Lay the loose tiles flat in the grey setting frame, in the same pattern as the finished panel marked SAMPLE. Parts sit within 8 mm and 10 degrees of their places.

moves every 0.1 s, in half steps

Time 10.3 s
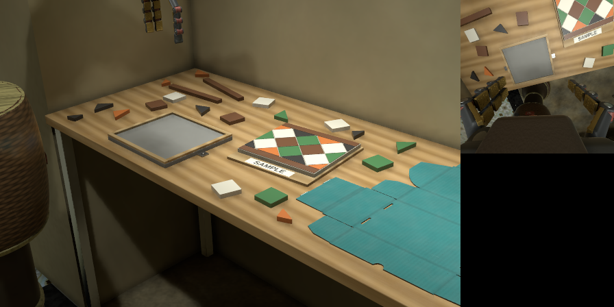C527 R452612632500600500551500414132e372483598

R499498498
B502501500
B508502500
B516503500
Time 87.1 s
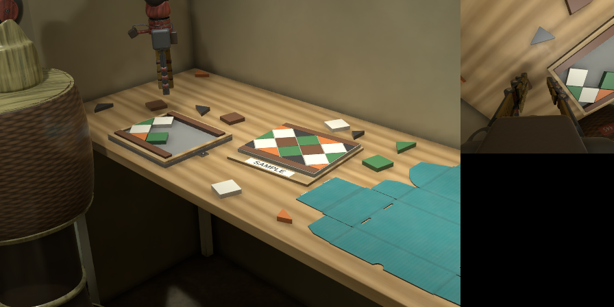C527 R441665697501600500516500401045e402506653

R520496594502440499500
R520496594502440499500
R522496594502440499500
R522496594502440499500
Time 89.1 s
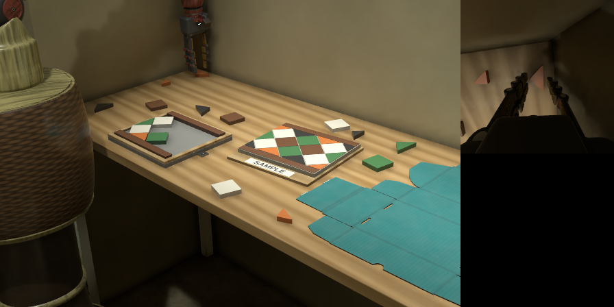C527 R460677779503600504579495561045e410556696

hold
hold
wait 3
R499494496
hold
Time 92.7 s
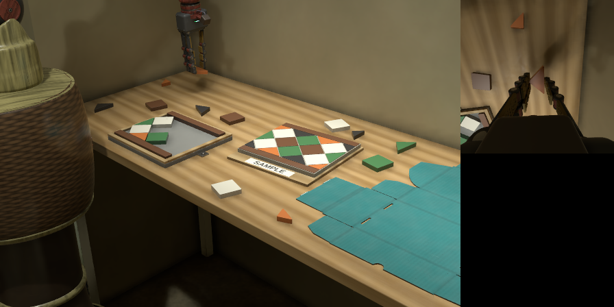C527 R462664735503600504578495563033e411524673

R503496387
R503496387496498501500
R504496390
R504498390498498501500
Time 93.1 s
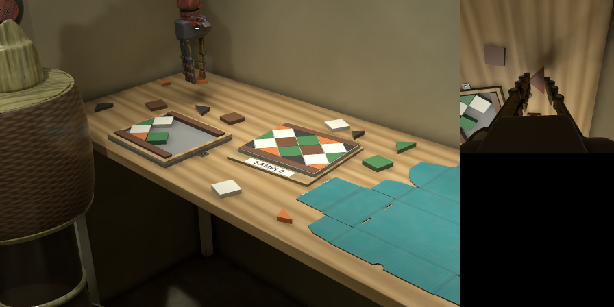C527 R462664711502600502577497564033e412515662

R502498389
R502496389498498500500
R502496389
R504496390498498501500
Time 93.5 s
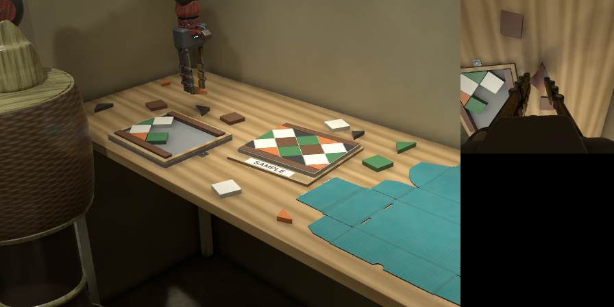C527 R463664688502600502576497565033e413509649

R504498390
R504500390498498501500
R504502390496496501500
R504506392
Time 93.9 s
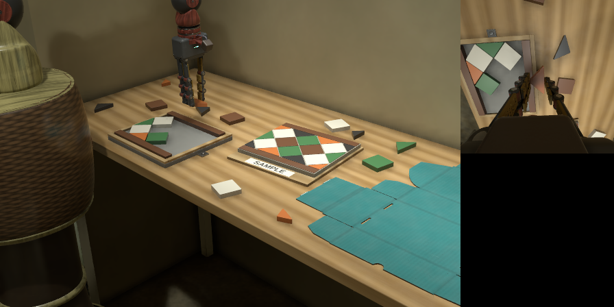C527 R464665664501600501574498567033e414506638

R504512398
R504518408498498500500
R502524433
R501528461498498500500
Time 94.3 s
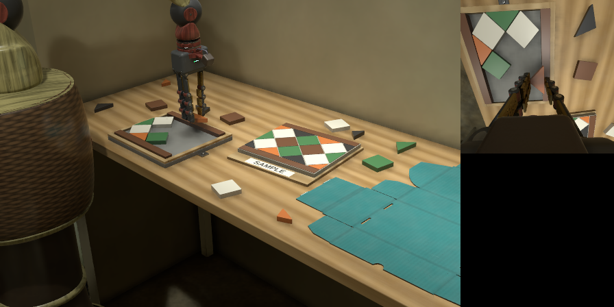C527 R464670647501600501574499568033e418507629

R500522484
R501512496498500500500
R500502500
hold
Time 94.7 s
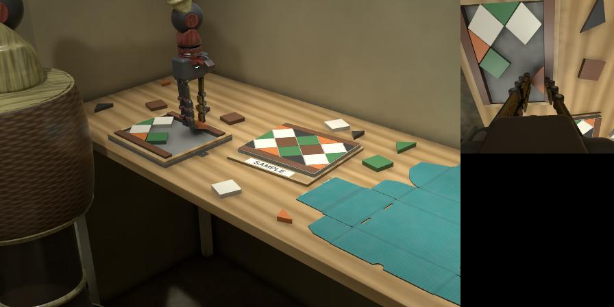C527 R465673646500600500573500568033e420509629

hold
hold
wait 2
R498498500
R498500501
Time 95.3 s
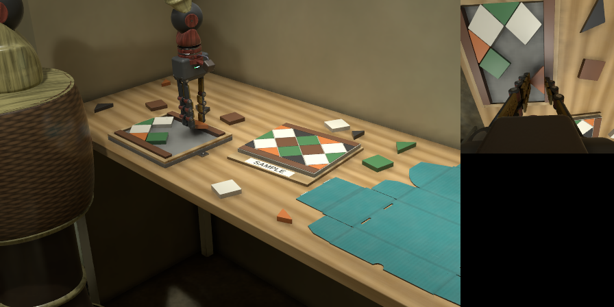C527 R465673646500600500573500568033e420509629

hold
hold
hold
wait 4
R500500498
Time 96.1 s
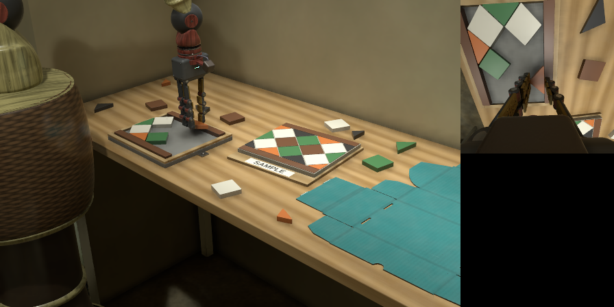C527 R464673646500600500573500568033e420509629

R500502498
R498504500
R498504500
R499504498
